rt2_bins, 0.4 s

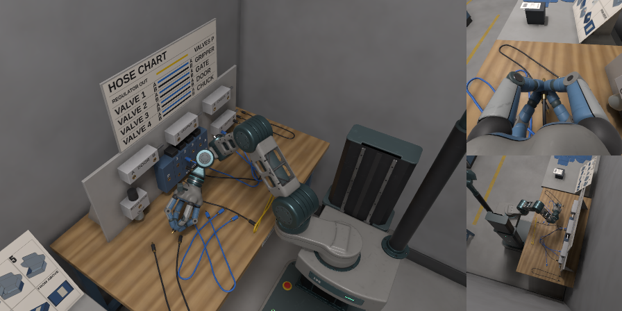R 285 -514 110, 81 7 -59, -36 -73 -58, 8, tips 0 -10 151, 10 0 151, 0 16 154, -17 0 154. Base. Camera 792 41 1146, -62 -39 -69, -54 84 1

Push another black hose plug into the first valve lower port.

0 113 117 169 128 128 72 255 128 128 128 128 128 128 128 128 128 128 128 128 128 128 128
